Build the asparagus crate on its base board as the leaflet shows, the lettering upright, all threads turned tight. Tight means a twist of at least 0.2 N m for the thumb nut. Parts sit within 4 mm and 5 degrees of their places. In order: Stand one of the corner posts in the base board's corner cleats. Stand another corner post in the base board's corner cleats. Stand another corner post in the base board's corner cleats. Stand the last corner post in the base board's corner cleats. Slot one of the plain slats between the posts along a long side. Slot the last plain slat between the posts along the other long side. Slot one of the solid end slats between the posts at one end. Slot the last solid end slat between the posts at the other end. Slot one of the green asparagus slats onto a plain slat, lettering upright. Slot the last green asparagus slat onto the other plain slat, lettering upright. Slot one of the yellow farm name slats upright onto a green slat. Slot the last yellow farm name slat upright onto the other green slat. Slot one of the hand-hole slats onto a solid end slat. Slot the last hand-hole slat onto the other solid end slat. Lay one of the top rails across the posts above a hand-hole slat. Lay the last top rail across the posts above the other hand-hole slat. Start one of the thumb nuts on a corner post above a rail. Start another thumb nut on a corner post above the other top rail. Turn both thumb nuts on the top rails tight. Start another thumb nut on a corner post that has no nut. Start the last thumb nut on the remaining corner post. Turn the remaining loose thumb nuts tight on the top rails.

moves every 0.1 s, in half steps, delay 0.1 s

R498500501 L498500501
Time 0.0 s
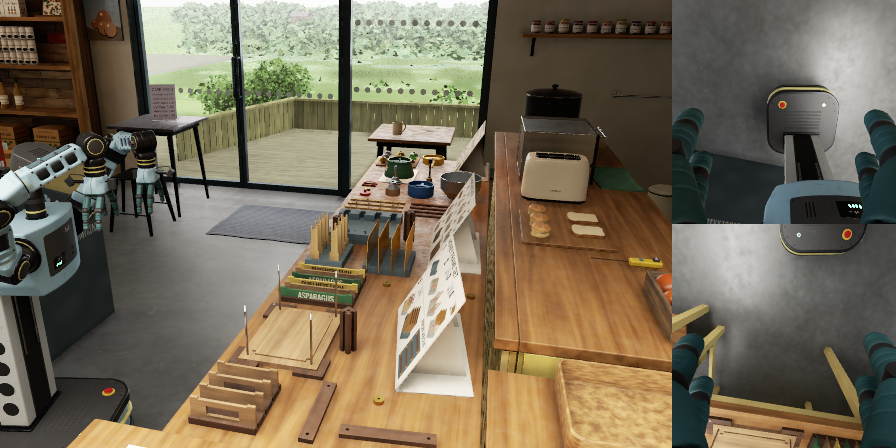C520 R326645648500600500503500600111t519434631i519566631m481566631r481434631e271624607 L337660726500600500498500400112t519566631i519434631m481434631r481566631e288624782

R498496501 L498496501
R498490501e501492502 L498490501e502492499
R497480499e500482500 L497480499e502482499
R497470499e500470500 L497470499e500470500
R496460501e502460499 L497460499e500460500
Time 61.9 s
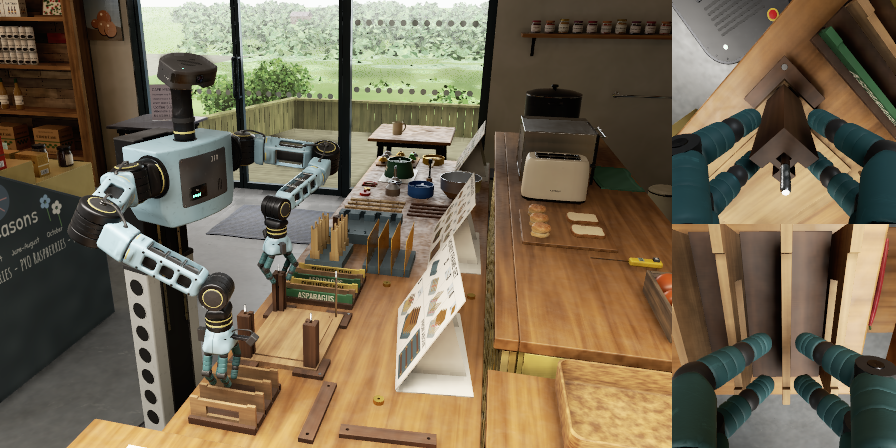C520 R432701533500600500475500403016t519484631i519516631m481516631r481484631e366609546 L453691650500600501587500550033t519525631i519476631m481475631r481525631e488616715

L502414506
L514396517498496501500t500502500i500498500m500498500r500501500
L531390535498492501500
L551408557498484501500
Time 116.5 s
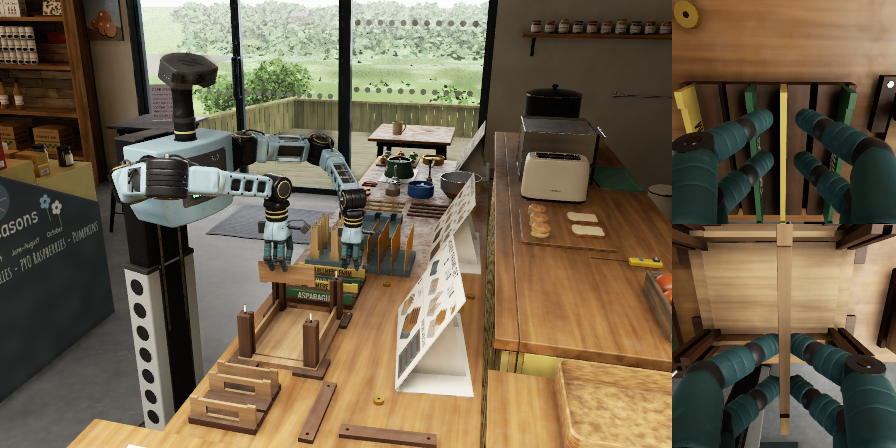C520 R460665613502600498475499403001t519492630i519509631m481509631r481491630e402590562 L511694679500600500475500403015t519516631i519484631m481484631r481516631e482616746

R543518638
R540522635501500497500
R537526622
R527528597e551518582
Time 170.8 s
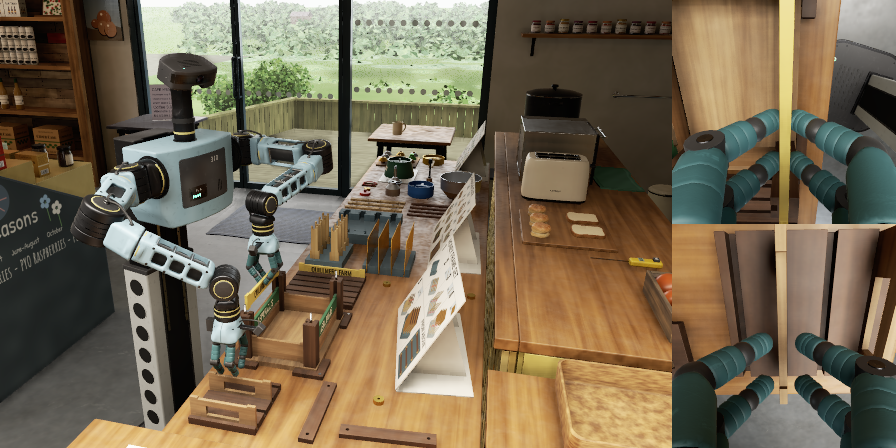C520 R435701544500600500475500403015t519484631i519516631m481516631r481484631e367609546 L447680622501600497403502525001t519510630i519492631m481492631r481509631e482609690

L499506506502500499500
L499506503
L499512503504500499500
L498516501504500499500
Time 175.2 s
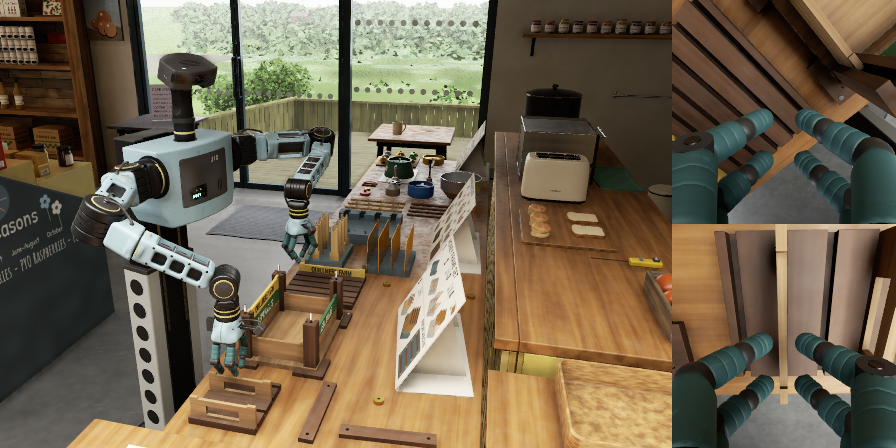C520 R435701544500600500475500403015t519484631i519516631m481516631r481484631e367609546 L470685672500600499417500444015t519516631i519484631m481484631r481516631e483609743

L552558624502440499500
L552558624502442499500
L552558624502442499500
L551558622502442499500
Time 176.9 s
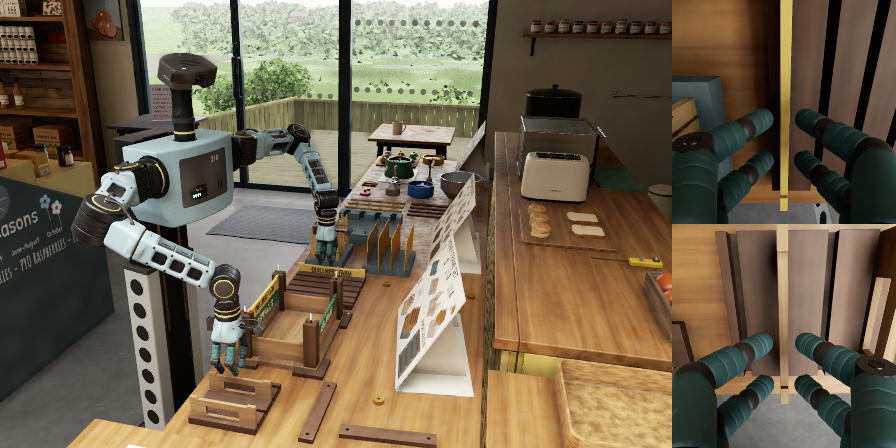C520 R435701544500600500475500403015t519484631i519516631m481516631r481484631e368609546 L489707715500600500475500403015t519516631i519484631m481484631r481516631e459613773

L497532499
L498528501
L497518499
hold
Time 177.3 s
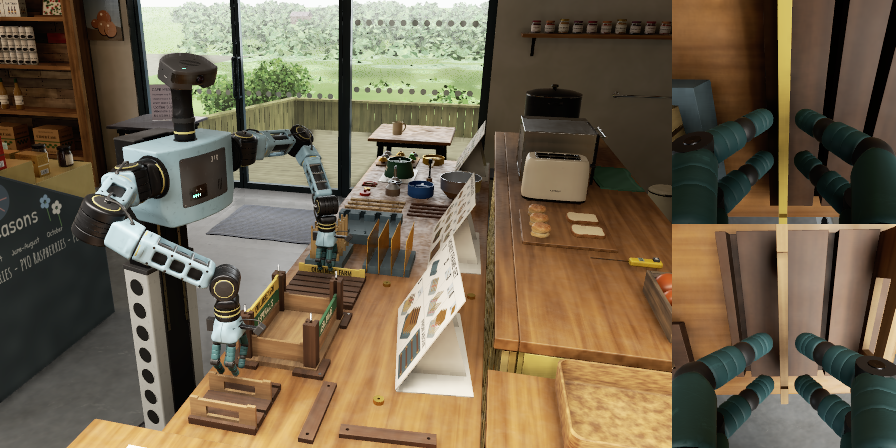C520 R435701544500600500475500403015t519484631i519516631m481516631r481484631e368609546 L489713714500600500475500403015t519516631i519484631m481484631r481516631e462614771

hold
Lt500495500i500505500m500505500r500494500
L498500501
Lt500495500i500505500m500505500
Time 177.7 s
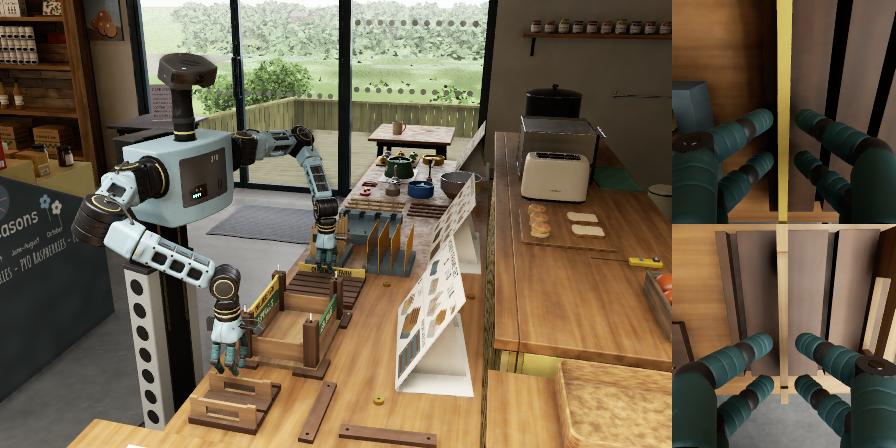C520 R435701544500600500475500403015t519484631i519516631m481516631r481484631e368609546 L489714714500600500475500403014t519515631i519485631m481485631r481515631e462615771

Lt500495500i500505500m500505500r500494500
Lt500497500i500503500m500506500r500494500
Lt500496498i500507497m500507497r500493497
Lt500487493i500520489m500520489r500480489
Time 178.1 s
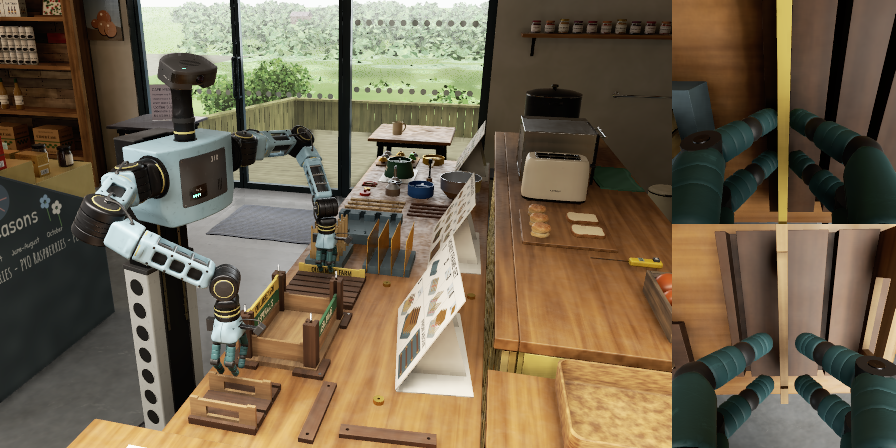C520 R435701544500600500475500403015t519484631i519516631m481516631r481484631e368609546 L489714715500600500475500403005t519510632i519489632m481489632r481510632e462615771

Lt500480488i500531480m500531479r500469479
Lt500478487i500534477m500534477r500467476
Li500533478
hold
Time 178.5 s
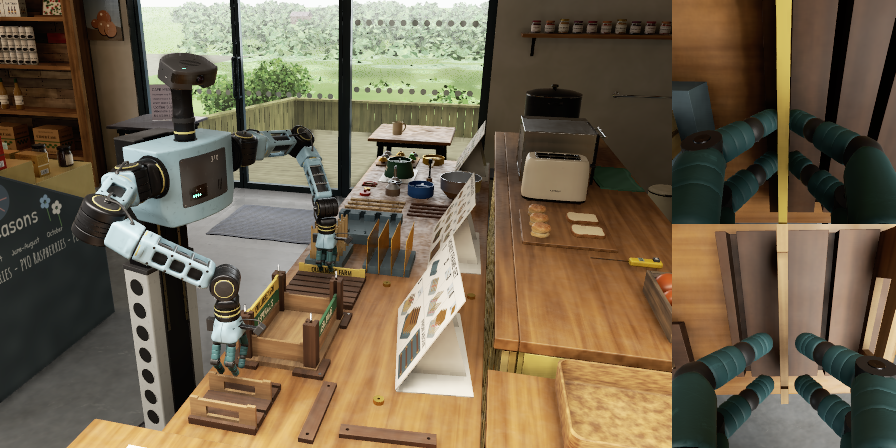C520 R435701544500600500475500403015t519484631i519516631m481516631r481484631e368609546 L489714715500600500475500403001t519508630i519491631m481491631r481508631e462615771

Lr500468478
Lm500533477
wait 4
L497498499
hold
hold
L497478499
L498458494500498500500
L499436470500488500500
L498424436500476500500
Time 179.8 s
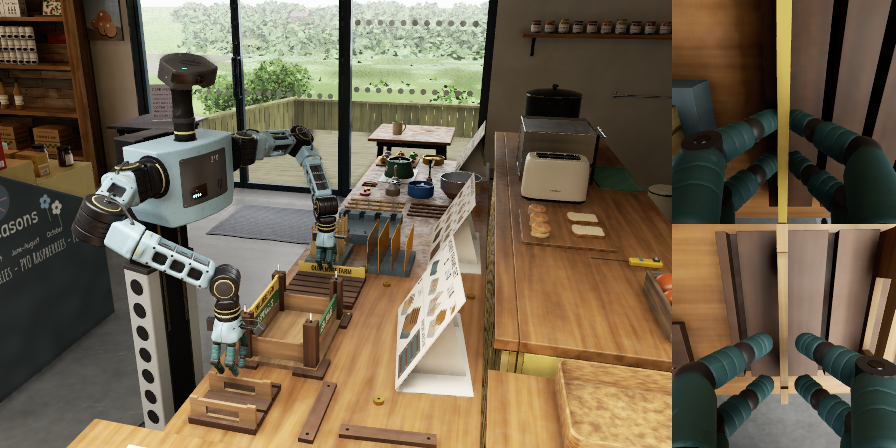C520 R435701544500600500475500403015t519484631i519516631m481516631r481484631e368609546 L489711714500600500475500403001t519508630i519491631m481491631r481508631e461614772

L498422405502462499500e551490461
L499424385502454499500e570490436
L499428373502448499500e580486419
L499432370500446500500e580484407
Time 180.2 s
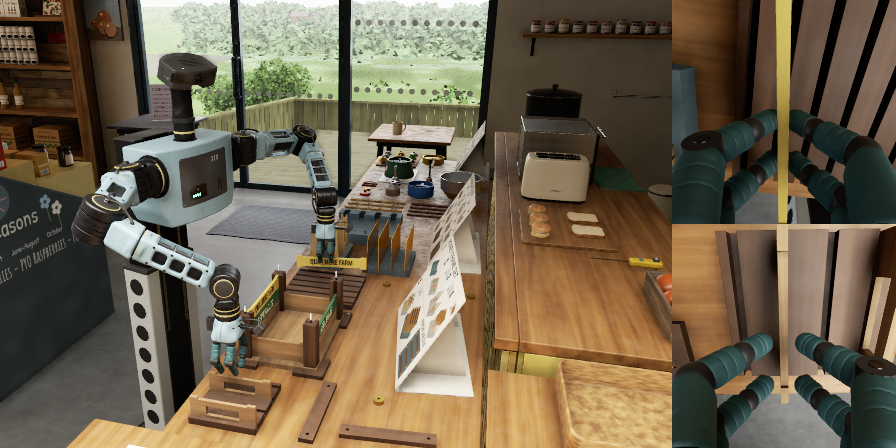C520 R435701544500600500475500403015t519484631i519516631m481516631r481484631e368609546 L489699701500600500493500400001t519508630i519491631m481491631r481508631e467613767

L497434367500446500500e577480397
L497436367500446500500
L497436367500446500500
L497436367500446500500
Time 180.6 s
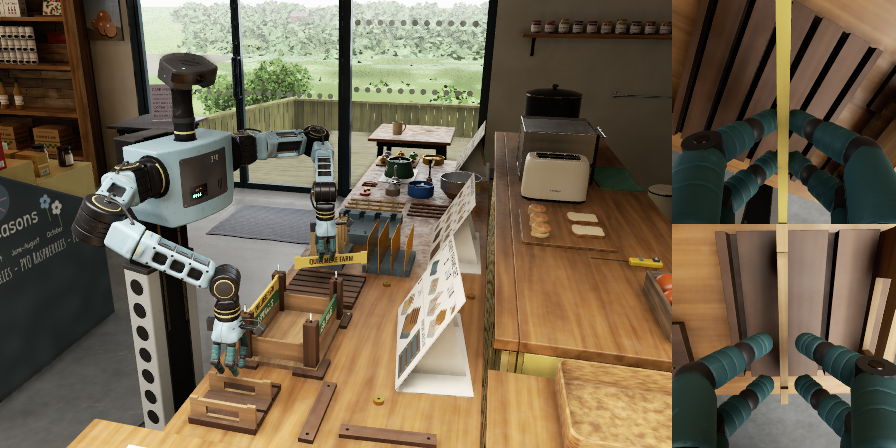C520 R435701544500600500475500403015t519484631i519516631m481516631r481484631e368609546 L489689680500600501523501403001t519508630i519491631m481491631r481508631e479610751

L496436365499446498500
L496436365499446498500
L496436365499446498500
L497436367499446498500t500480489i500533477r500468477
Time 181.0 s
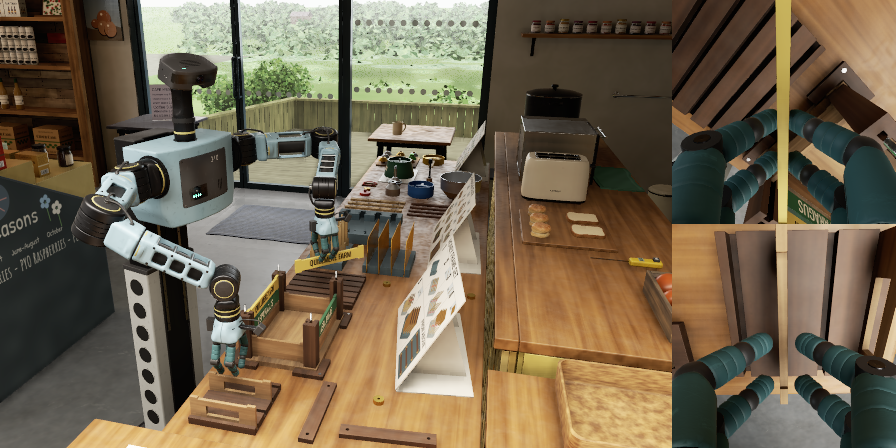C520 R435701544500600500475500403015t519484631i519516631m481516631r481484631e367609546 L489678658500600502551502414001t519508630i519491631m481491631r481508631e487607732

L497436367499446498500
L497438367498446497500
L497440367498446497500
L497448364499446496500
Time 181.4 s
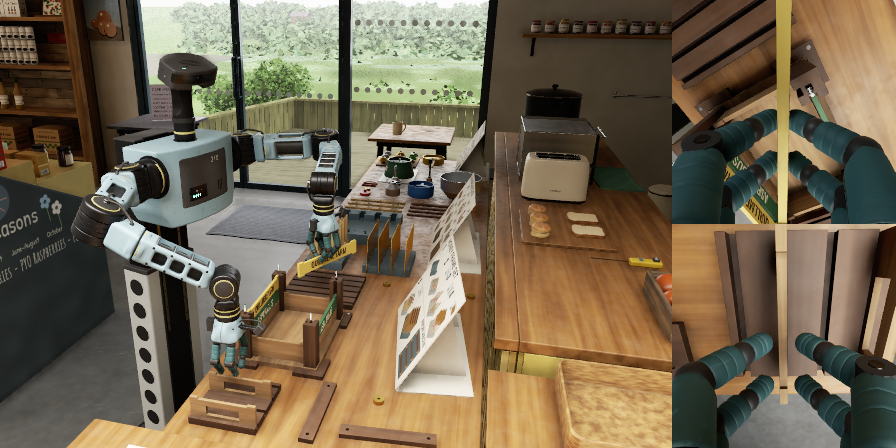C520 R435701544500600500475500403015t519484631i519516631m481516631r481484631e367609546 L489668636500600503575502434001t519508630i519491631m481491631r481508631e488604710

L499472363499444498500
L498502366499446498500
L498544390498454497500
L499576421498466497500
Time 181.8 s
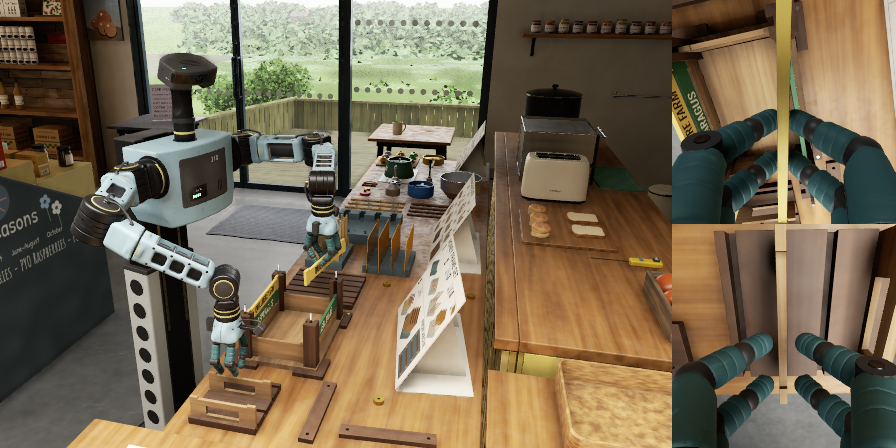C520 R435701544500600500475500403015t519484631i519516631m481516631r481484631e367609546 L488663613500600504592502460001t519508630i519491631m481491631r481508631e481603687

L501584456498480497500
L502574482498490497500
L502546496
hold
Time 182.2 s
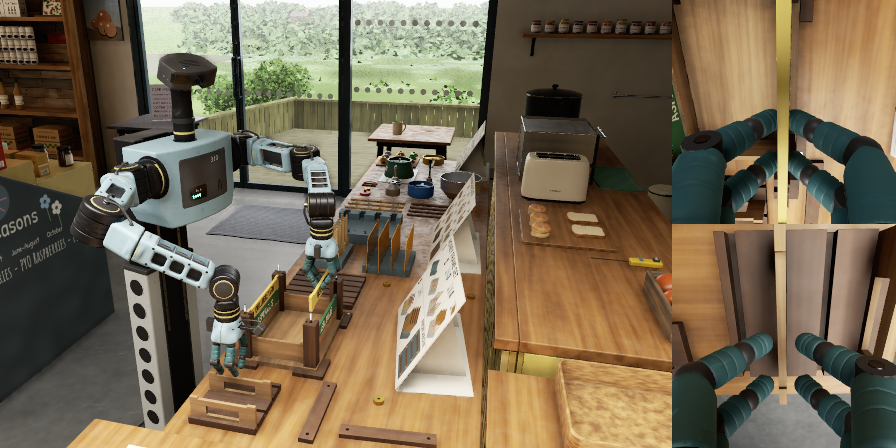C520 R435701544500600500475500403015t519484631i519516631m481516631r481484631e367609546 L488674602500600504597501475001t519508630i519491631m481491631r481508631e473610675

L501508504
hold
L499500503499500498500
hold
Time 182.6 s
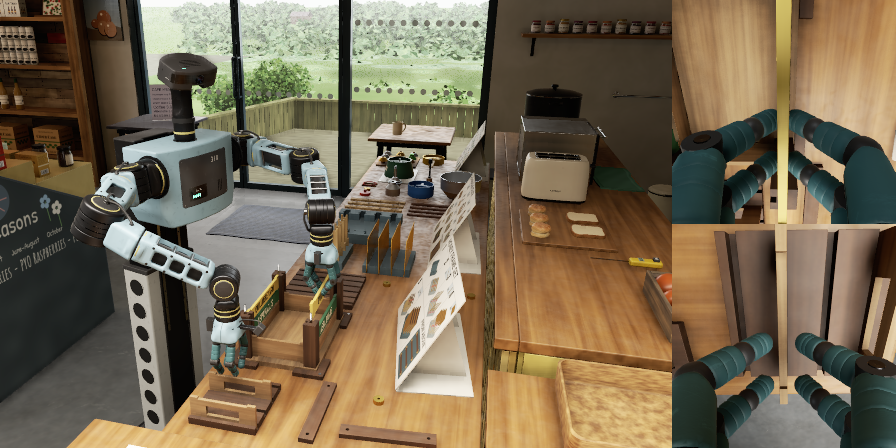C520 R435701544500600500475500403015t519484631i519516631m481516631r481484631e367609546 L488677602501600503597500475001t519508630i519491631m481491631r481508631e473611675

hold
hold
L499498506
R501498504 L498498508
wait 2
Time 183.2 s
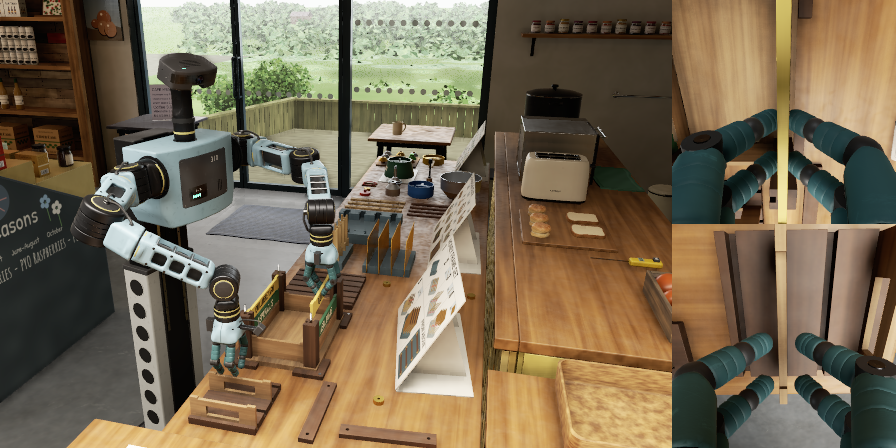C520 R435701544500600500475500403015t519484631i519516631m481516631r481484631e367609546 L488677602501600503597500475001t519508630i519491631m481491631r481508631e473611675

hold
hold
L501502504501500502500
L502504506
L502506506501500504500
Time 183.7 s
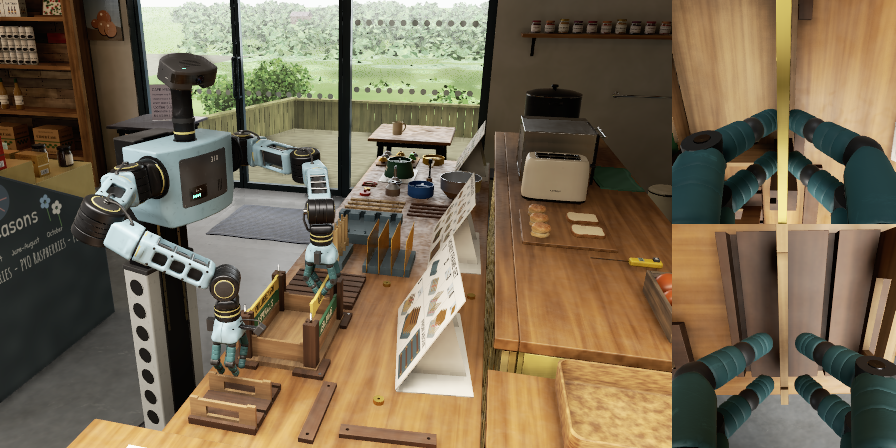C520 R435701544500600500475500403015t519484631i519516631m481516631r481484631e368609546 L488678602501600503597500475001t519508630i519491631m481491631r481508631e474611675

L502506506
L501506504
L501506504
L499506506
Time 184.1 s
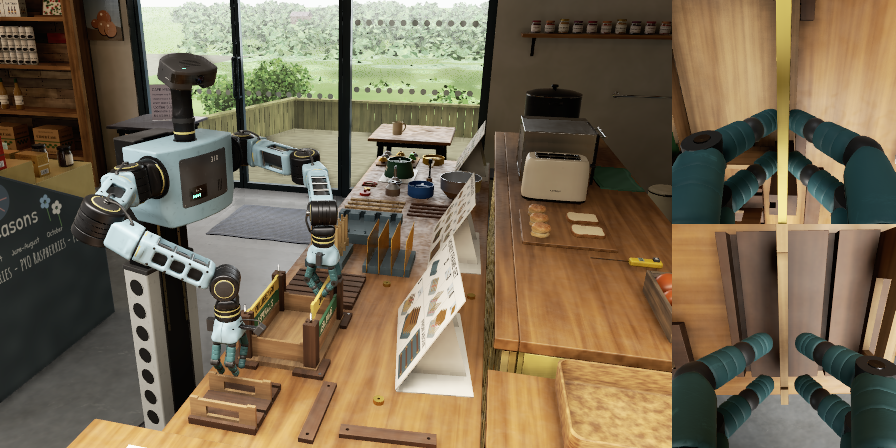C520 R435701544500600500475500403015t519484631i519516631m481516631r481484631e368609546 L489679603499600504597502475001t519508630i519491631m481491631r481508631e473612675

L498506504
L498506501
L498506501498500501500
L498506501
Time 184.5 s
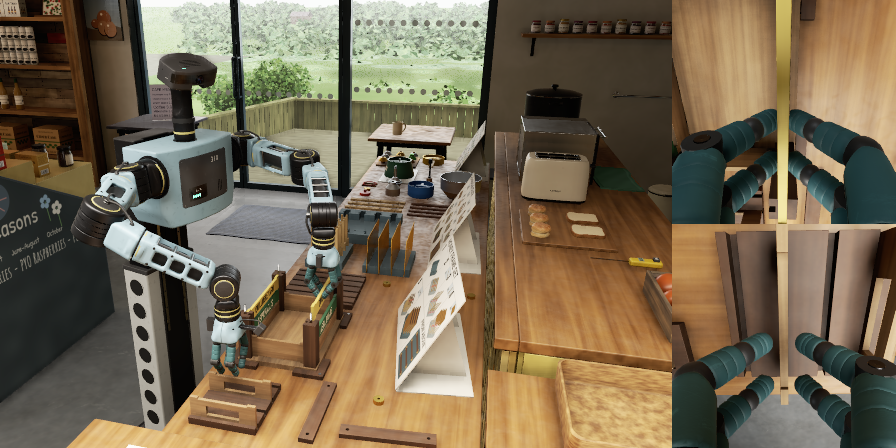C520 R435701544500600500475500403015t519484631i519516631m481516631r481484631e368609546 L489680603499600504597502475001t519508630i519491631m481491631r481508631e473613675

L498506504496500501500t500481490m500534476
L498510504496500501500
L499514506496500501500
L499512506
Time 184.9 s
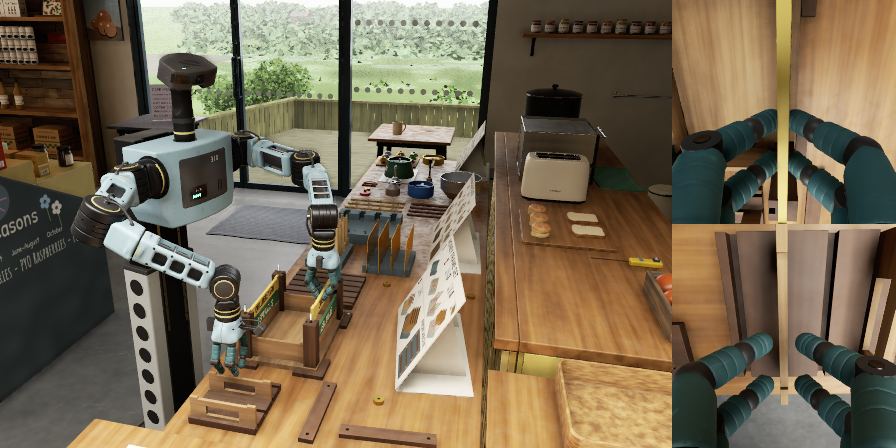C520 R435701544500600500475500403015t519484631i519516631m481516631r481484631e368609546 L489681602498600502597502475001t519508630i519491631m481491631r481508631e474614676

L499508506
L498502504498500501500
hold
hold
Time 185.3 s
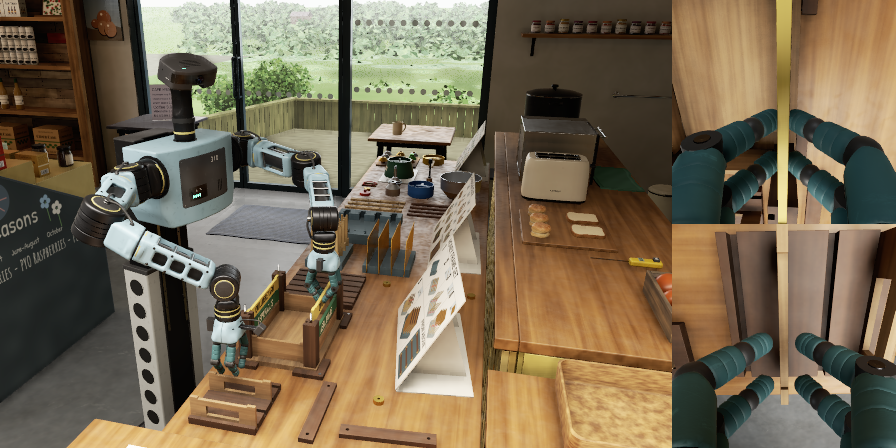C520 R435701544500600500475500403015t519484631i519516631m481516631r481484631e368609546 L489683603498600501597502475001t519508630i519491631m481491631r481508631e474615676

L499510503
L499522503
L499532503
L499534506
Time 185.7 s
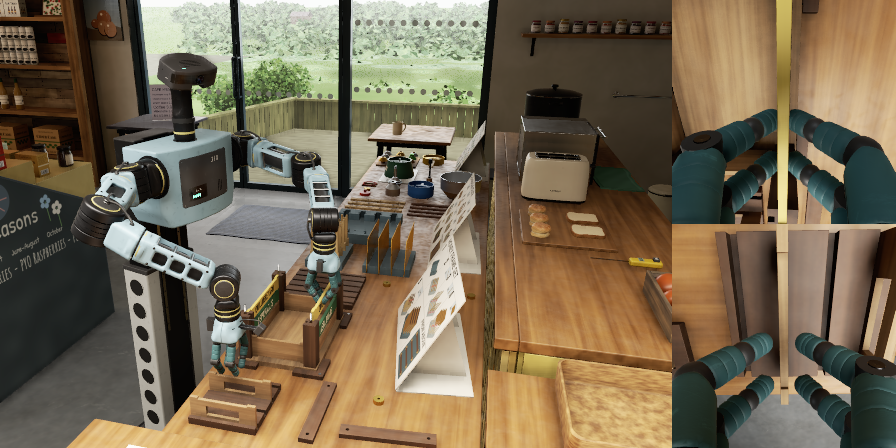C520 R435701544500600500475500403015t519484631i519516631m481516631r481484631e368609546 L489685602498600501597502475001t519508630i519491631m481491631r481508631e474615676

L499530506
L499524506
L499514503
hold
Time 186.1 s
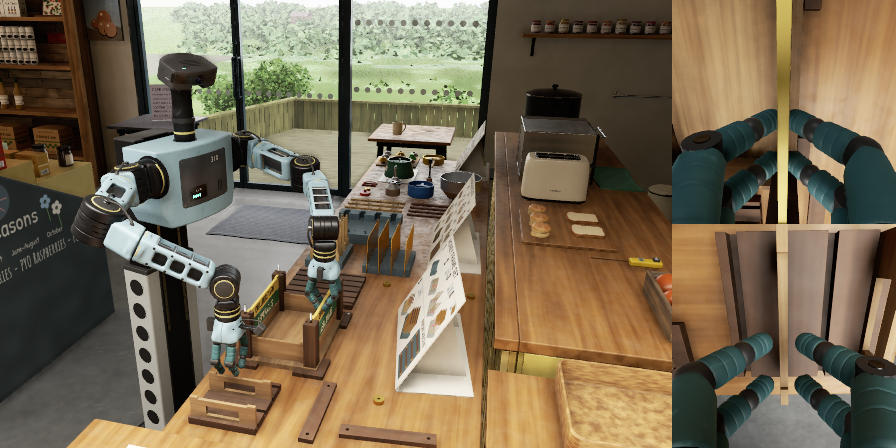C520 R435701544500600500475500403015t519484631i519516631m481516631r481484631e368609546 L489690603497600501597503475001t519508630i519491631m481491631r481508631e473618676

hold
L498500504
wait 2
Lt500490496i500518491m500519490r500482491
Lt500499500i500500501m500499500r500499500
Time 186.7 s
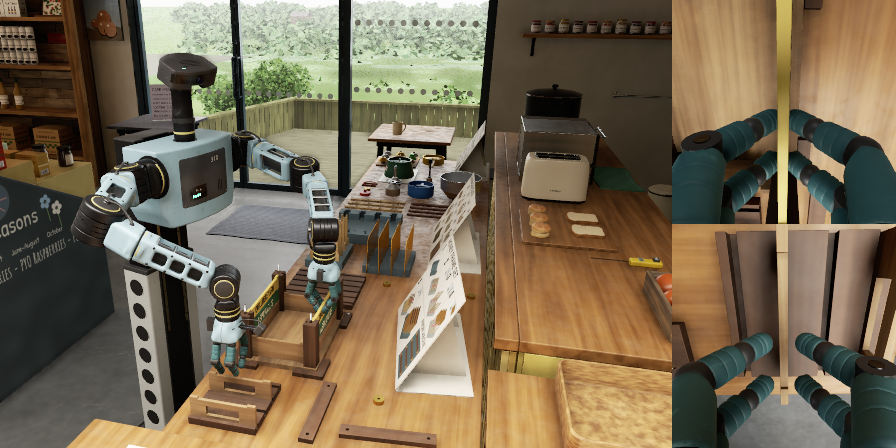C520 R435701544500600500475500403015t519484631i519516631m481516631r481484631e368609546 L489691603498600501597502475002t519508630i519491631m481491631r481508631e473619675

Lt500502500i500498500m500498500r500502500
Lt500504500i500496500m500496500r500504500
Lt500505499i500496499m500497499r500504499
hold
Lt500502500m500498500r500504500
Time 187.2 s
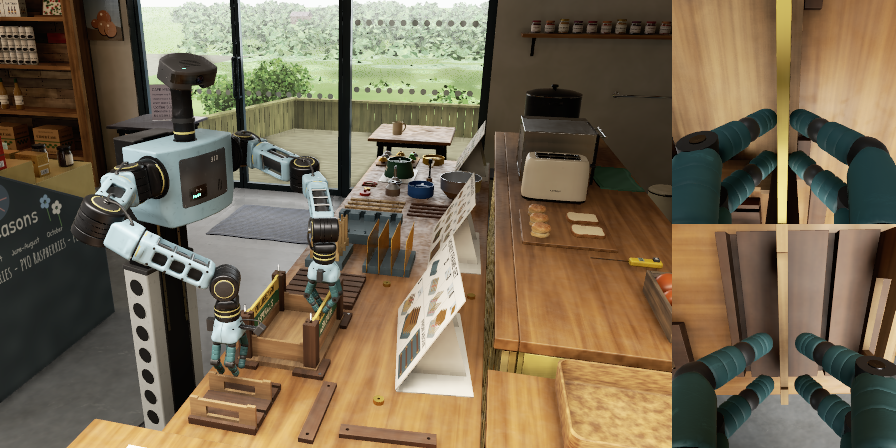C520 R435701544500600500475500403015t519484631i519516631m481516631r481484631e368609546 L489691603498600501597502475009t519512630i519487631m481487631r481512631e473619675

Lt500502501m500498500
R498502504
R498512504
R499522503 L499490503
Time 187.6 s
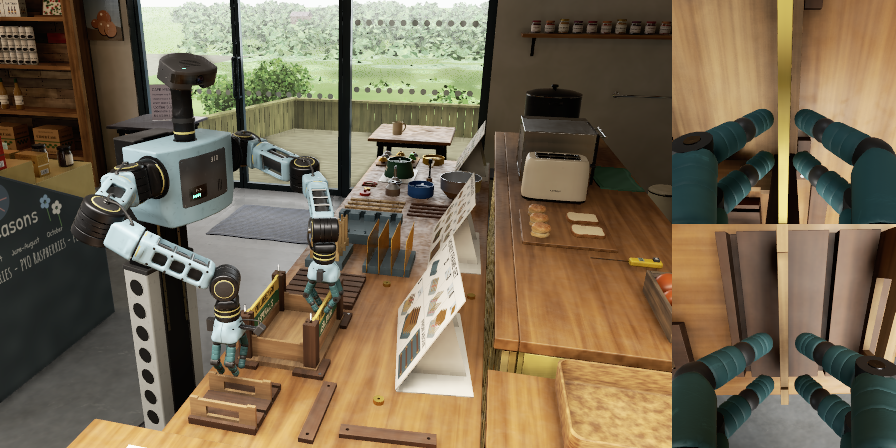C520 R435701544500600500475500403015t519484631i519516631m481516631r481484631e368609546 L489691603498600501597502475015t519515631i519485631m481484631r481515631e473619675

R499530503 L499474503
R499532503500498500500 L499448503i500499500
R499530503 L498420504
R498524504t500505500i500495500m500495500r500505500 L498398504499500498500
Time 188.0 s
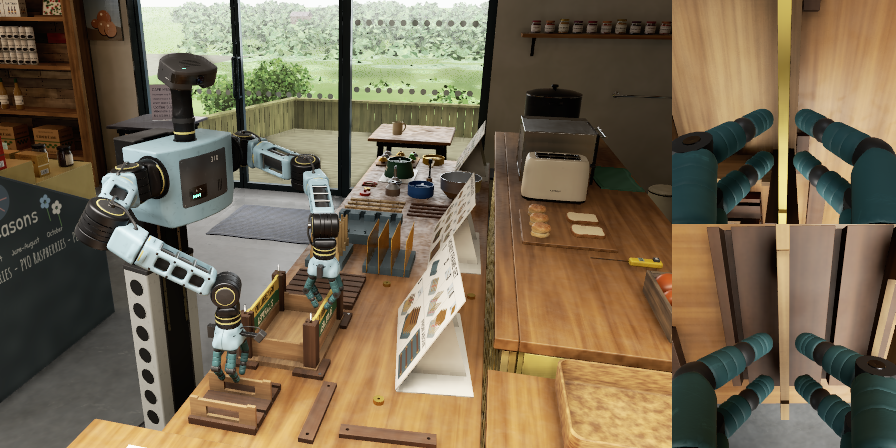C520 R435706544500600500475500403015t519484631i519516631m481516631r481484631e369610546 L489686602498600500597502475015t519516631i519484631m481484631r481516631e473617676

L496388505
Rr500505500 L498396504501500497500
Rt500505500i500495500m500495500r500505500 L498416504501500497500
Rt500505500i500495500m500495500r500505500 L498444504
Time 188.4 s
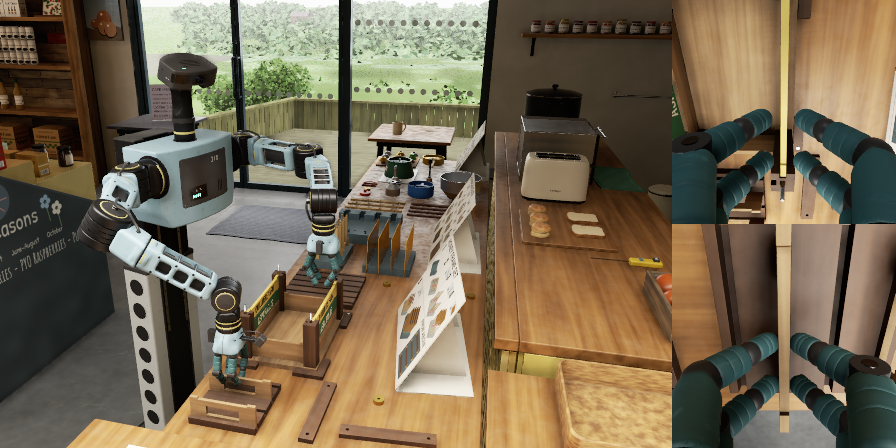C520 R435709544500600500476500403006t519489631i519512631m481512631r481489631e371612546 L489669603499600500597501475016t519516631i519484631m481484631r481516631e476609678

Rt500501500i500499500m500499500r500501500
Rt500508495i500486493m500486493r500514493
Rt500516490i500473484m500474484r500526484 L499496503
Rt500522487i500466477m500466477r500533477
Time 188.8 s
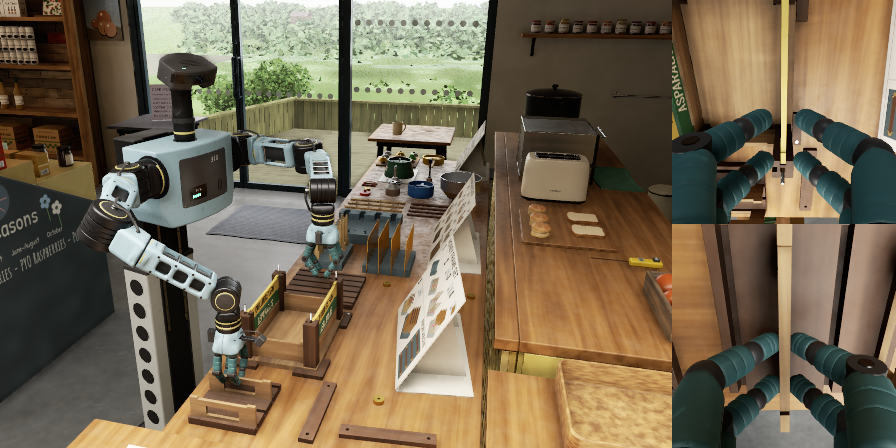C520 R435709544500600500475500403003t519491631i519510631m481510631r481491631e370612546 L489664603500600500597500475016t519516631i519484631m481484631r481516631e476605678

Rm500468478
Ri500468478
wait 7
R498480501
R501458504
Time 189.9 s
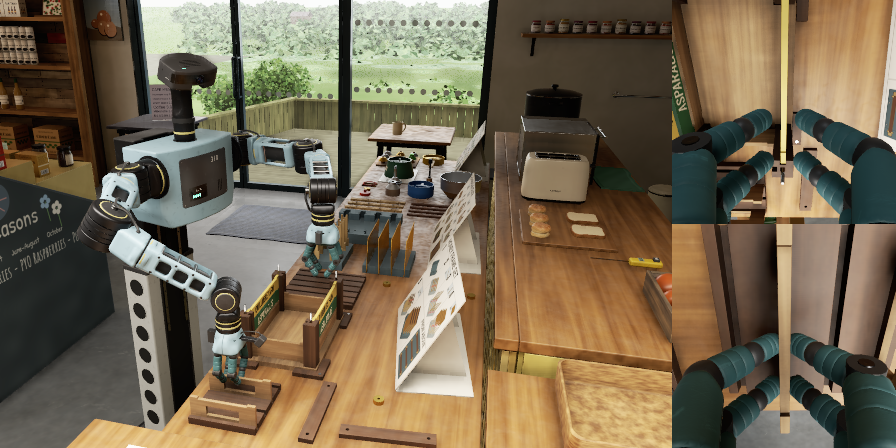C520 R435709544500600500475500403001t519492630i519509630m481509630r481492630e370612546 L489664602500600500597500475016t519516631i519484631m481484631r481516631e476605678

R507428517e488472496
R515404536499500498500e490464500
R524390554e496460501
R533386570499500498500e507458503
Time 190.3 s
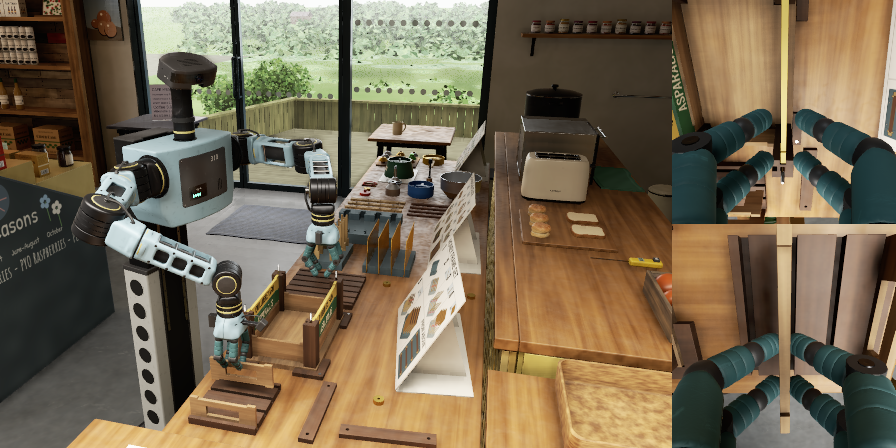C520 R436697547501600500475500403001t519492630i519509630m481509630r481492630e368608546 L489664602500600500597500475016t519516631i519484631m481484631r481516631e476605678

R537386579
R538386585499500498500
R539386587
R539386587501500497500
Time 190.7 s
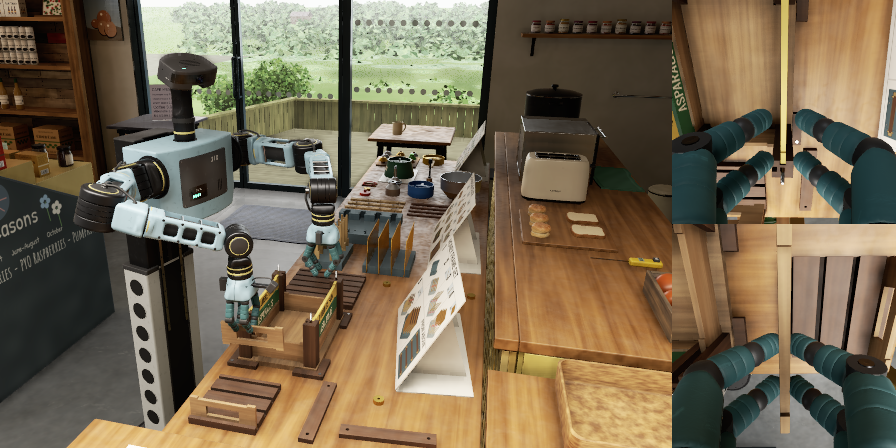C520 R443679559502600499475499403001t519492630i519509630m481509630r481492630e369601547 L489664603500600500597500475016t519516631i519484631m481484631r481516631e476605678

R539386587
R539392587501500497500
R539424587
R538464581e558472521
